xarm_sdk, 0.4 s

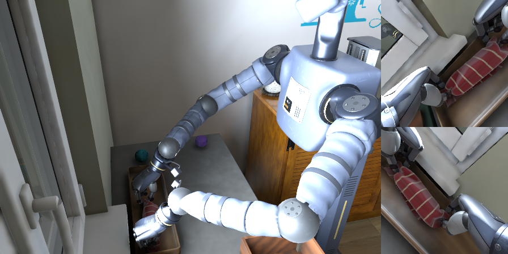R 625 -36 22, 0 0 -100, 97 23 0, 0, tips 16 40 122, 17 54 123, 6 45 62, -10 43 56, -22 42 51. L 636 149 24, 0 0 -100, -97 25 0, 0, tips 16 -37 125, 19 -51 126, 6 -45 63, -10 -43 56, -22 -42 51. Base. Camera 662 846 842, -19 -84 -50, -97 23 -1
right.set_servo_cartesian([624.5, -36.2, 22.5, -180.0, 0.1, 103.5])
right.set_gripper_position(0)
right.move_thumb(15.7, 39.6, 121.9)
right.move_index(16.9, 54.1, 123.3)
right.move_middle(6.3, 45.0, 62.2)
right.move_ring(-10.1, 42.7, 55.7)
right.move_little(-21.8, 41.5, 51.1)
left.set_servo_cartesian([635.9, 148.8, 23.7, 179.9, -0.2, -104.7])
left.set_gripper_position(0)
left.move_thumb(15.7, -36.6, 125.0)
left.move_index(18.9, -51.1, 125.7)
left.move_middle(6.3, -44.9, 62.5)
left.move_ring(-9.9, -43.1, 56.0)
left.move_little(-21.7, -42.1, 50.8)
base.move(0.0, 0.0, 0.0)

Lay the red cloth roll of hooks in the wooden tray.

right.set_servo_cartesian([624.6, -36.1, 25.9, -180.0, 0.1, 103.5])
right.set_gripper_position(129)
right.move_thumb(15.1, 22.8, 124.1)
right.move_index(15.1, 70.4, 125.5)
right.move_middle(6.4, 42.7, 71.1)
right.move_ring(-10.1, 40.5, 62.8)
right.move_little(-20.8, 39.4, 56.7)
left.set_servo_cartesian([636.0, 148.8, 25.6, 179.9, -0.2, -104.7])
left.set_gripper_position(115)
left.move_thumb(15.3, -23.5, 124.2)
left.move_index(15.5, -69.9, 125.6)
left.move_middle(6.3, -43.7, 70.8)
left.move_ring(-9.9, -40.4, 64.3)
left.move_little(-20.9, -39.6, 57.1)
base.move(0.1, 0.0, 0.0)
